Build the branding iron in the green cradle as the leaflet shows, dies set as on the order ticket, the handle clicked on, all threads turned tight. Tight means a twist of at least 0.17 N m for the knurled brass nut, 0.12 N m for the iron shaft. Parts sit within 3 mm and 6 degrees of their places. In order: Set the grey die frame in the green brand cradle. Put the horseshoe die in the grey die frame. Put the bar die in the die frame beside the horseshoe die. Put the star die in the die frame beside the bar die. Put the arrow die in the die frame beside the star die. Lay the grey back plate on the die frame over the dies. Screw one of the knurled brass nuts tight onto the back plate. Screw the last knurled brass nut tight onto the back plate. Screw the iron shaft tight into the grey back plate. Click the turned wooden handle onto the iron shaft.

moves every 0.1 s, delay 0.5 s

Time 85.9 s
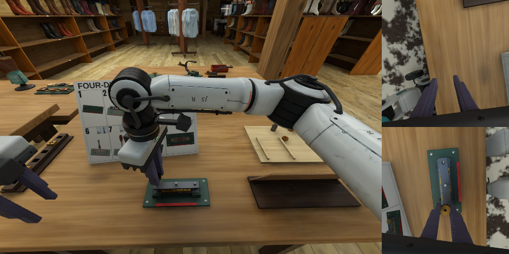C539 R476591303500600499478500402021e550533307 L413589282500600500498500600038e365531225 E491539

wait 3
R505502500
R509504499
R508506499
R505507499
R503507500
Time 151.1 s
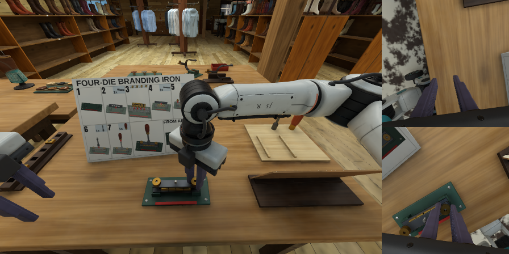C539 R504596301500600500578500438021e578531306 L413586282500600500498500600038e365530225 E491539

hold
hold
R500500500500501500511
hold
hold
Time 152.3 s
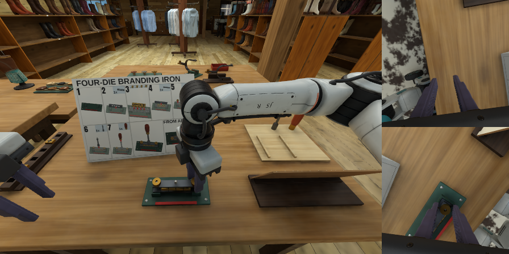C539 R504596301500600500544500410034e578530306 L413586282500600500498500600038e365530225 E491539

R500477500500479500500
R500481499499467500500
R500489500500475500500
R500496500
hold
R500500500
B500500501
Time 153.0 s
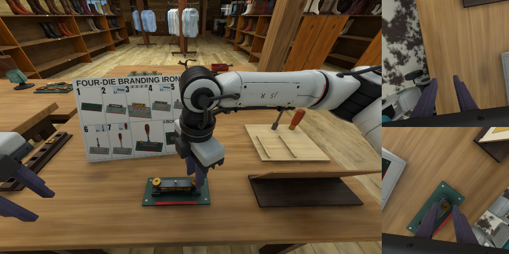C539 R503589301500600500556500417034e578527305 L413586282500600500498500600038e365530225 E491539

B503500511
B507500528
L499501500 B511500545
B513501554
R499500500 L499500499 B513501555
B511501547
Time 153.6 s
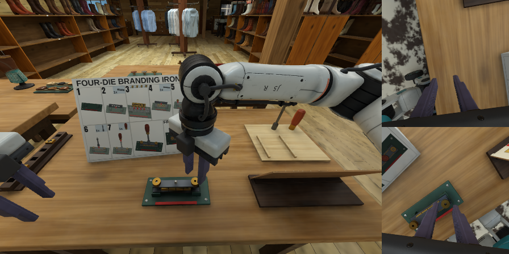C539 R503586301500600500573500431034e578527305 L413586282500600500498500600038e365530225 E491539

B507500532
B503500513
R501500500500500500500 L502499501
R501500500
hold
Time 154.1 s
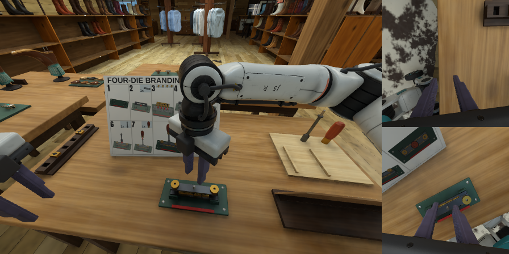C539 R503586301500600500573500431034e578527305 L413586281500600500498500600038e365530225 E491539

hold
hold
E497500
E480496
E456491
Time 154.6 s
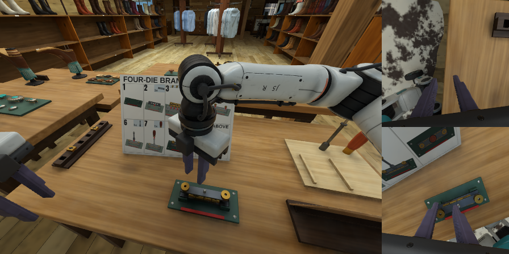C539 R503586301500600500573500431034e578527305 L413586282500600500498500600038e365530225 E491539

E440488
E445489
hold
hold
hold
hold
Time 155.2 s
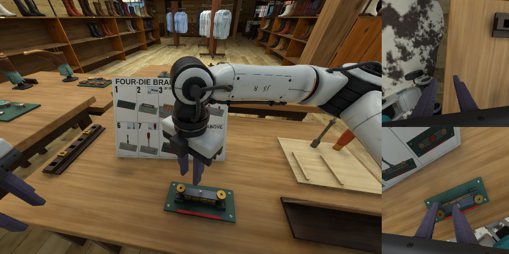C538 R498586301500600500577500436034e572527311 L410586275500600500491500600038e365530215 E487538

hold
hold
hold
R501489501
R505479503500499500506
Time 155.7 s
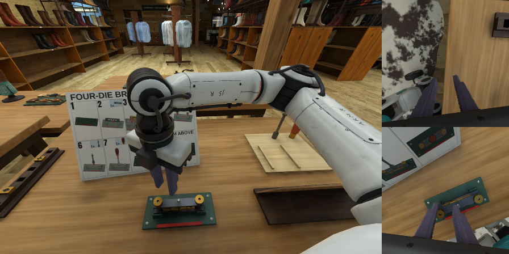C536 R484587299500600500588500452034e555528322 L402587257500600500473500596038e370531190 E476536

R520475513500492500500
R537476524500483500500
R547479530500471500500e551493493
R550483532500461500500e553494489
R551486532500455500500
R551488533500453500500
R551489534501453499500
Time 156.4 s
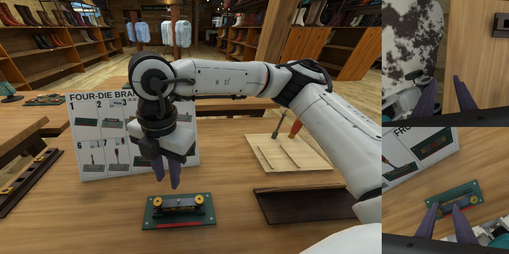C536 R488580302500600500590500457040e559525322 L402587257500600500473500596038e370531190 E476536

R551490533501454499500
R551491533501454499500
R551492533500455499500
R550493532500455499500
R549494532501455499500e521499484
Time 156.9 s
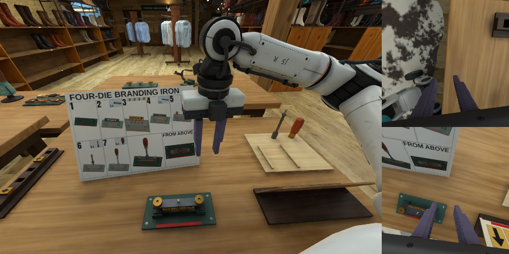C536 R514571319499600499597501526040e587526316 L402587257500600500473500596038e370531190 E476536

R549494533501456500500e520494483
R549494533501456500500e516493485
R550496533501455499500e511495489
R550496533501455499500e507495492
R549497532501456499500e503495496
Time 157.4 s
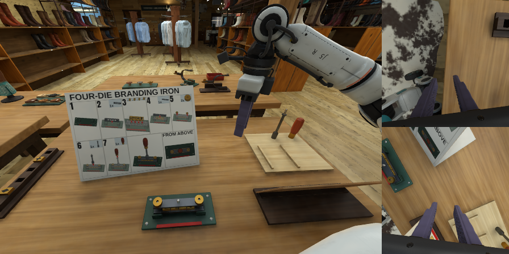C536 R542566336499600499544501590040e604531307 L402587257500600500473500596038e370531190 E476536

R548498532501457499500e499496500
R547499532501460499500e495496504
R547501532501465499500e492495506
R541503528501474499500
R531505521501486499500
